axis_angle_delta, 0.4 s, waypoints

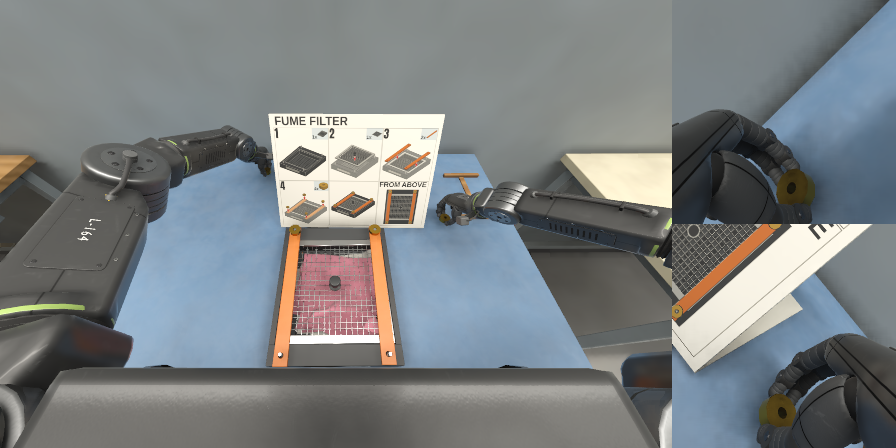R 518 -320 22, 0 0 -100, 97 24 0, 21, tips 13 23 104, 20 55 105, 5 57 105, -8 35 48, -18 35 43. L 726 243 22, 0 0 -100, -100 4 0, 22, tips 12 -21 105, 21 -56 106, 5 -55 106, -8 -35 48, -18 -34 43. Base. Head 0 55. Camera 128 -1 554, 57 0 -82, 0 -100 0

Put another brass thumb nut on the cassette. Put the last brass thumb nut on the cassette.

right position: -2.8 1.6 5.8; rotation: 0.00 0.00 1.00 21.6; gripper: 0.5; thumb: 0.2 2.5 -1.0; index: -0.2 -1.3 -0.4; middle: 0.0 -1.5 -0.6; ring: 0.0 0.0 -0.1; little: 0.1 -0.1 0.1
left position: -5.6 2.6 5.9; rotation: 0.04 -0.02 -1.00 4.5; gripper: 0.7; thumb: 0.2 -1.1 -0.3; index: -0.1 0.6 -0.2; middle: 0.0 0.4 -0.2; ring: -0.1 -0.1 -0.1; little: 0.0 -0.1 0.0
